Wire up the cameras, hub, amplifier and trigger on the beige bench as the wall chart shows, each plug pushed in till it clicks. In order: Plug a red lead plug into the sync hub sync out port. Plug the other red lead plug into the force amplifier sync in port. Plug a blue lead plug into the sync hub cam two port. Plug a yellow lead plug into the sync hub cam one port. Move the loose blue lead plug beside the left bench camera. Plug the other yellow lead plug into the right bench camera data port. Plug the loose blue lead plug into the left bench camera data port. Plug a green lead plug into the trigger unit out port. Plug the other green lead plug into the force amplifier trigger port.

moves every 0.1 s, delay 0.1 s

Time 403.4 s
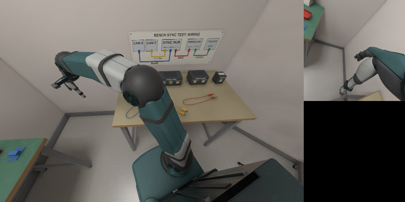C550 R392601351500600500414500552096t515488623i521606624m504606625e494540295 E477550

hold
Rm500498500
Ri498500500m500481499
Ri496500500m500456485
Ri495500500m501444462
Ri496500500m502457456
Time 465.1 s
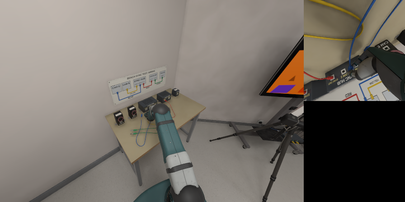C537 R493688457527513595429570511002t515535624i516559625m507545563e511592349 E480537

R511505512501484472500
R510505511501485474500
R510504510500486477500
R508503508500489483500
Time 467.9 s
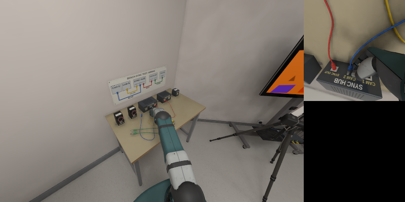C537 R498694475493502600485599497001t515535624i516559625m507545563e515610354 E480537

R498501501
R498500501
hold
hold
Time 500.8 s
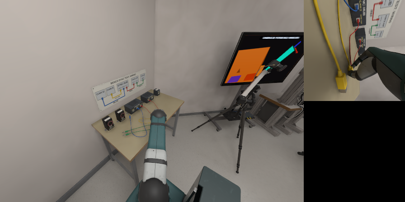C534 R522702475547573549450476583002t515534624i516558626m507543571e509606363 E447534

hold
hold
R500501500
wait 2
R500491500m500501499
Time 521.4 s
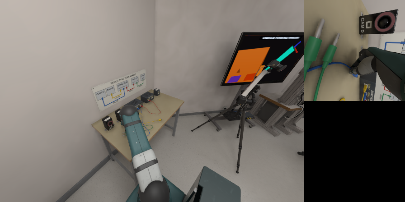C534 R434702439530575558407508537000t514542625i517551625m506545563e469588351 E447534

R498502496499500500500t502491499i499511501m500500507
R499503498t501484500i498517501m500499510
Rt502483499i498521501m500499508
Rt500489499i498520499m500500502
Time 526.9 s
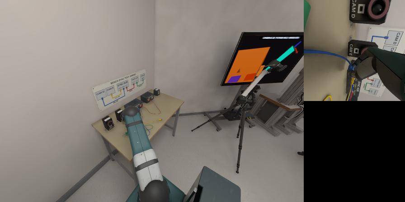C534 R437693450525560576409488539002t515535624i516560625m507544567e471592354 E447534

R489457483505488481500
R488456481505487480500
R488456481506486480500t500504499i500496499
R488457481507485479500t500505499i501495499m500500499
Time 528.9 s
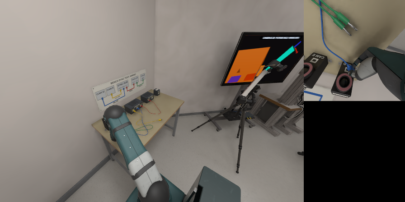C534 R405691412450502587484598489001t515536624i516559625m506545564e456580338 E447534

Rm500499502
R500500500500500500500m500499503
Rm500500503
hold
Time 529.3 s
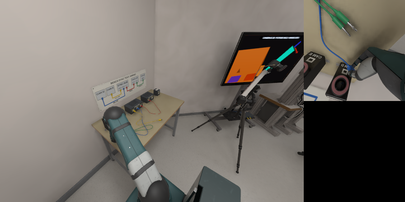C534 R404692412448502585487599490002t515535624i516560625m507544566e455582339 E447534

hold
R501501506500500499500
R501503511i501496499
R501505514500500498500
R500506515500500498500
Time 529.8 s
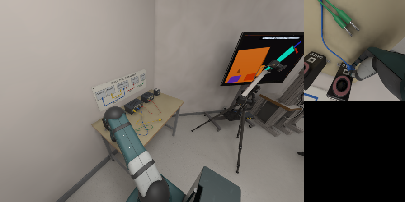C534 R404693414448502586488599490002t515535624i516560625m507544567e455583340 E447534

R500505515500500498500
R500505513
R498503511500500499500
R496501508
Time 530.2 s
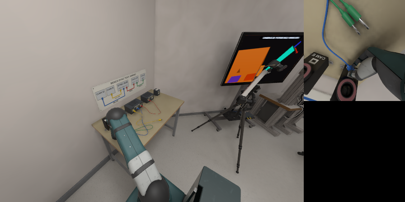C534 R404695420449503586491599491002t515535624i516560625m507544567e455587342 E447534

R497500504
hold
hold
R497500501499501501500
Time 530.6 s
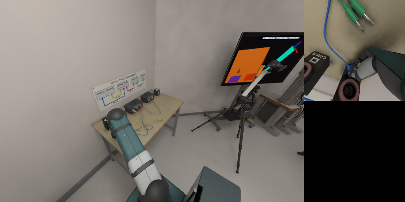C534 R403696422449503586491599491002t515535624i516560625m507544567e455588343 E447534

R495500503498501502500
R494500503
R495500503
R497500503
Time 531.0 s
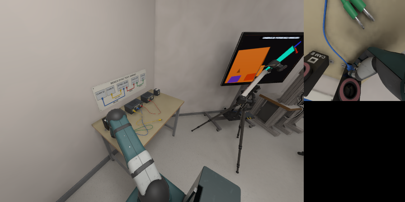C534 R401696423449504586489599489002t515535624i516560625m507544567e455589343 E447534

R498500502
R499500500
R499500498
R500500497
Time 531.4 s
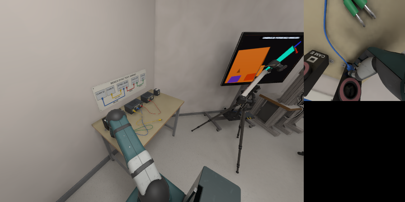C534 R400696423449504586489599489002t515535624i516560625m507544567e454589343 E447534

R500500497
R500500497
R499500497
R498500497
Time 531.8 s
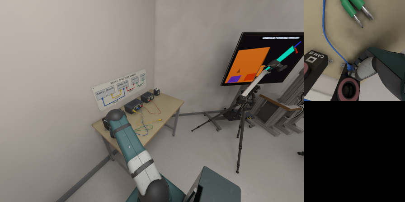C534 R400696422449504586489599489002t515535624i516560625m507544567e454589343 E447534

R498499497501499500500
R498499497
R498500497
R498500497t501504500
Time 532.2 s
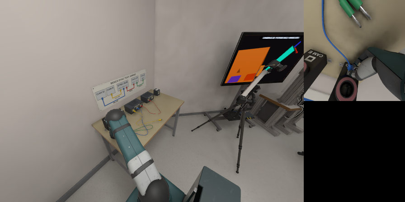C534 R400696421448503586489599490002t515535624i516560625m507544567e454589342 E447534

R498500498
R498500499500500500500
hold
hold
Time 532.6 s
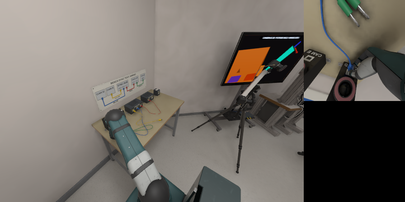C534 R399696420448503585489599489002t516535625i516560625m507544567e453589342 E447534

hold
R502500500t500505498i500495498m500500499
R504500499t500504499i500496499
R506500500
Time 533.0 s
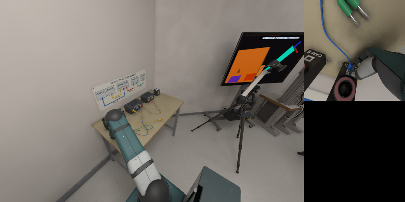C534 R400696420448503585489599489001t516535624i516559625m507544567e454588342 E447534

R507500502500501500500
R505500502
hold
hold
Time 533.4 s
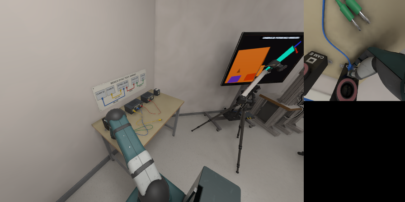C534 R402696421449503586489599490002t516535625i516560625m507544566e454588342 E447534

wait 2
R509498494500501500500
R516494488499502501500
R514479487495506506500
R507464489491510511500t499504498i501495498
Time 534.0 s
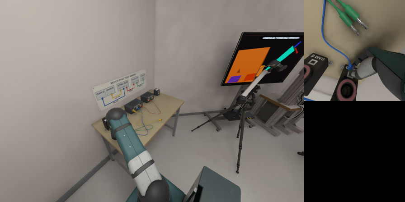C534 R405695418450504587489599489002t516535625i516560625m507544566e456585342 E447534

R502453491489513514500
R500449491487515516500t499506498i501494498
R498447492486516517500t500507498i501494498m500500499
R497448492485517517500t501508498i501493498m500500498
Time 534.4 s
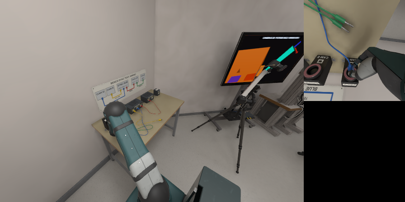C534 R408678414465509593468592479002t515535624i516559625m507544566e460570333 E447534

R497455492484518518500t501509497i501491497
R497466492483520520500t501510497i501490497m500501498
R496484493482522521500
R495503494482522520500t501508498i501492498
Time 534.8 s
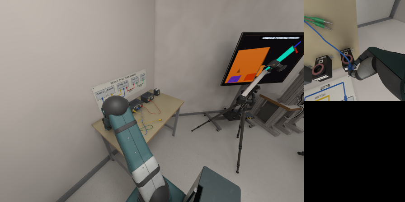C534 R407661411483522596443577472001t515536624i516559625m507544564e466557324 E447534

R494523495482521519500t501507498i501493498m500500499
R494537495483521518500t501506498i501494498
R494546495485519517500t501505499i501495499
R494549496486518516500t501506498i501494498
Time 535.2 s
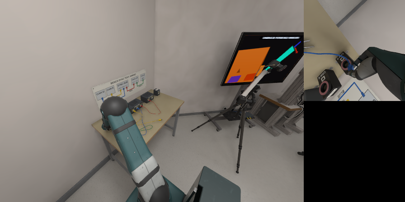C534 R406668408505548588414547479001t515535624i516559625m507545563e464560325 E447534

R495548496487517514500t501507498i501493498
R495544497489515513500t501508497i501492497
R497535497492511510500t501510497i501491497
R498527498495507506500t501508497i501492497
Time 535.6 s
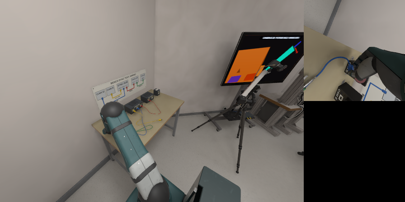C534 R405689407513565575403526495001t515535624i516559625m507545563e457572333 E447534

R498520498497504503500t501507498i501493498
R499517499498502502500t500504499i500497499m500500501
R499515499m500499502
R500514500t500503499i500497499
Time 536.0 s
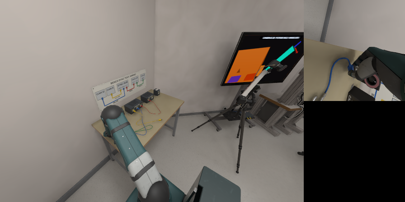C534 R404699406515570570402519501002t515535624i516559625m507545563e455579336 E447534

R500509500t500501500i500499500m500500499
Rt500499500i500501500
Rt501497500i500503500
Rt501495500i500505500
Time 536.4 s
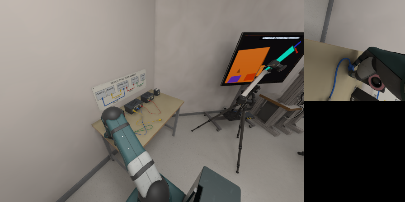C534 R404702406515570570402519501002t514534624i516559625m507545564e453581337 E447534

Rt501492500i500509500m500501503
R500501499i499511501m500499504
R499501499t500496500i499511501m499499508
Ri499510501m499499504
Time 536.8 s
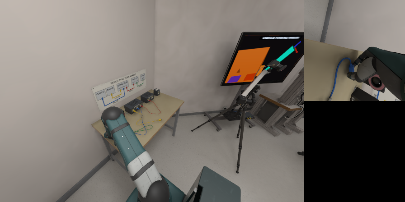C534 R404702406515570570402519501012t515527624i516563624m507545565e453581337 E447534

Ri500509501
Rm500500502
Ri500507502
hold
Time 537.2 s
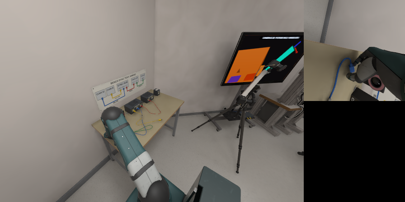C534 R404702406514570570402519501015t515526624i515569624m506544569e453581337 E447534

Rm500500502
Rm500500502
R500501500i500505501m500500502
R502494501m500500502
R506485503499502500500m500500502
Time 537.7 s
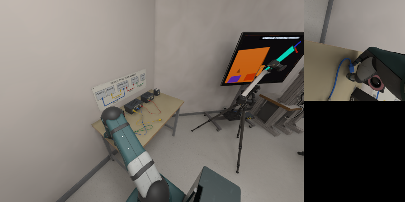C534 R404702406514570570402519501016t515526624i515571626m506543573e453581337 E447534

R519481509498506502500i500498500
R533483515496511503500i500495499
R545486520494515504500i500494499
R553487524493518505500
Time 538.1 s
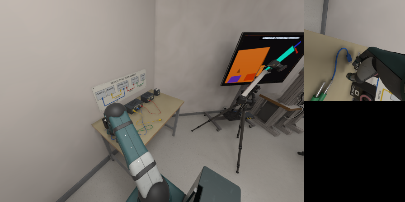C534 R414695410520573565402516512016t515526624i515571626m506543574e458575337 E447534

R557487525493520505500
R559487526494520505500
R560488526494520506500
R560489527494521506500
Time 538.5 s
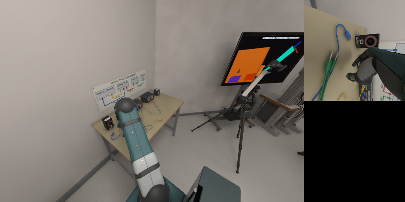C534 R437690419530581550408511537015t515526624i515568625m506543574e470570340 E447534

R560492527495521506500
R561494527495521506500
R561495526495521506500
R561497526496521506500
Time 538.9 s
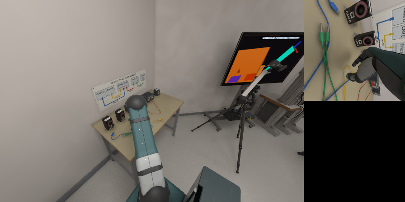C534 R461687430535588533422507563015t515526624i515568625m506543574e482568343 E447534

R561500526497520507500
R562502526497521507500
R562504526496520507500
R562506525497520507500
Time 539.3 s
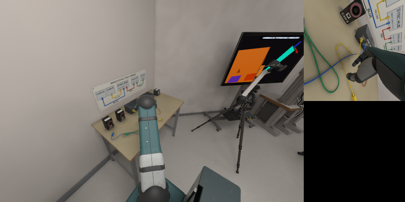C534 R486687440533593518444504583015t515526624i515568625m506543574e493571348 E447534

R561507525498520507500
R559507524498519506500
R554506522498516506500
R547505518499514505500
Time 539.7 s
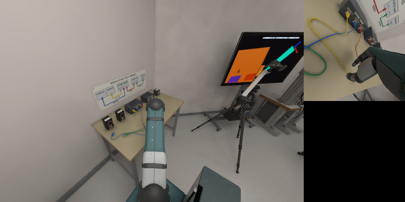C534 R509690450527596505468504595015t515526624i515568625m506543574e504579354 E447534

R535504513500511504500
R524502509500507502500
R512501505500503501500
R505500501
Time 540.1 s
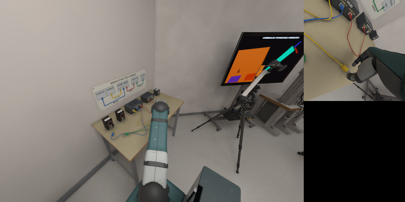C534 R521692455523597500481504598015t515526624i515568625m506543574e510586357 E447534

hold
hold
hold
R498503500505500499500
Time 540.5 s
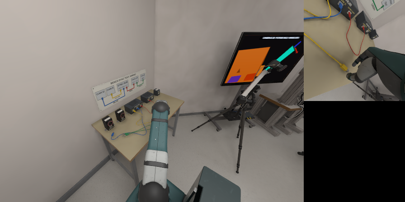C534 R523692456522597500482504598015t515526624i515568625m506543574e511587357 E447534

R496507500511499499500
R494510499515499498500
R494512499517499497500
R495514499515499498500
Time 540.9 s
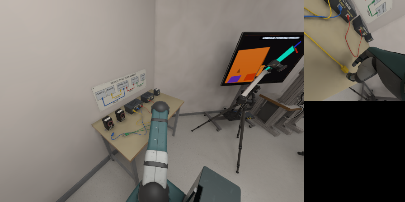C534 R521695456524596516481489598015t515526624i515568625m506543574e510586357 E447534

R496514499511499498500
R498514500506499499500
R499513500
hold
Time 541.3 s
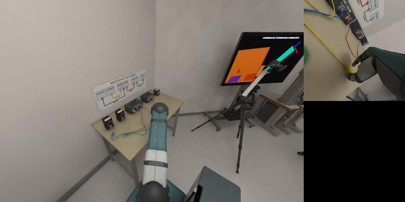C534 R520700457526592529479476595015t515526624i515568625m506543574e510589358 E447534

R499503499
Rt501503500i500495500
hold
R500502500i500495500
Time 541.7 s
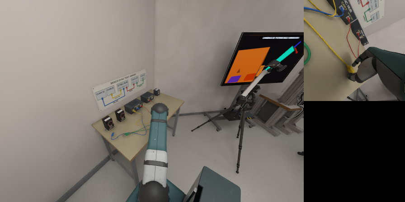C534 R520701457526592529479476595012t514528624i515566625m506543574e510590359 E447534

Rt501503501i500495500
Ri500495500
Rt501503500i501495500
Rt501505500i501494500
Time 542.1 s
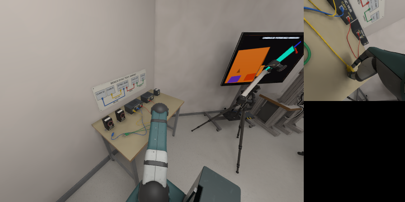C534 R520701457526592529479476595006t514531625i515560626m506543574e510590359 E447534

Rt501505500i501494500
Rt501501500i500498500
Rt502504499i501495498m500500499
Rt502508497i501491496m500500497
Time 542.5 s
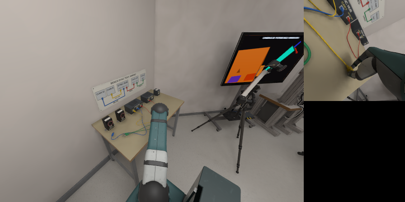C534 R520701457526592529479476595003t514533625i516558626m506543574e510590359 E447534

Rt502511496i502489495
Rm500500497
Rt502512497i502489497m500500497
Rt502511497m500500497
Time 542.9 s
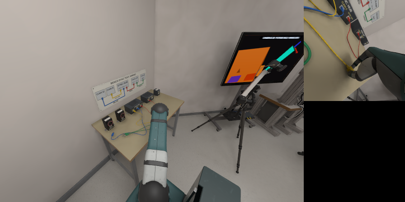C534 R520701456526592529479476595001t514533624i516556625m506544571e510590359 E447534

Rt502510497i501490497m500500497
Rt502511497i501488496m500500497
Rm500500497
R500501502501497496500i502489496m500500497
